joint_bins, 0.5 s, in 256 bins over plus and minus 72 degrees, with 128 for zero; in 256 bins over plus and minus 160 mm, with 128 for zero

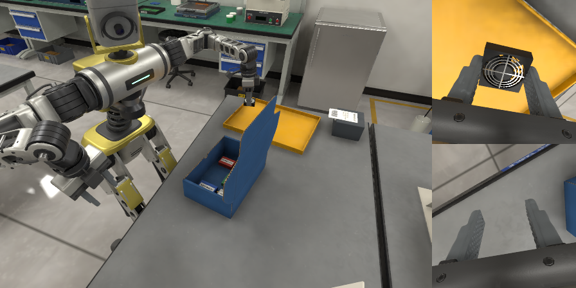R joints 115 95 -98 130 113 -95 39, 278 -312 189, 0 28 -96, 0 96 28, 50. L joints 114 107 -113 127 80 -89 46, 286 439 93, 10 5 -99, -42 91 0, 49. Torso joints 346. Base. Camera 752 -517 702, -43 64 -64, 83 56 1

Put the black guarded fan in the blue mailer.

128 128 128 128 128 128 128 115 127 90 135 133 143 130 151 89 128 128 128 128
